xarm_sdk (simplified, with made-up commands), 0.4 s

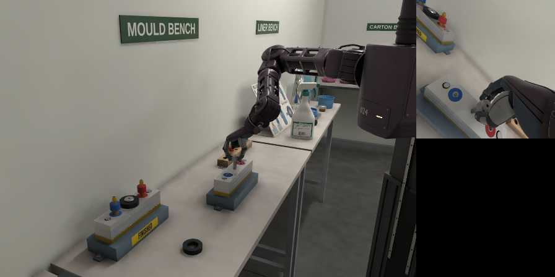R 404 -280 133, 1 -1 -100, 83 -56 1, 21, tips 13 22 104, 20 54 105, 5 57 105, -9 36 47, -18 35 42. Base. Camera 703 755 559, -19 -93 -32, -98 19 0
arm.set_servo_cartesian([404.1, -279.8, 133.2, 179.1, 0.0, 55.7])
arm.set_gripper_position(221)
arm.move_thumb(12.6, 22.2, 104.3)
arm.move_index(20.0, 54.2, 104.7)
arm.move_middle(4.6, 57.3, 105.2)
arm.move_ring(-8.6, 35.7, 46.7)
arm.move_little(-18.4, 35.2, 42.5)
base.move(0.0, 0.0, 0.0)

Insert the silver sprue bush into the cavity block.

arm.set_servo_cartesian([405.1, -282.2, 151.0, 179.8, -0.1, 55.7])
arm.set_gripper_position(363)
arm.move_thumb(12.7, 15.4, 104.4)
arm.move_index(20.0, 62.3, 104.9)
arm.move_middle(4.7, 62.6, 105.2)
arm.move_ring(-8.6, 34.7, 49.7)
arm.move_little(-18.4, 34.2, 45.5)
base.move(0.1, 0.0, 0.0)
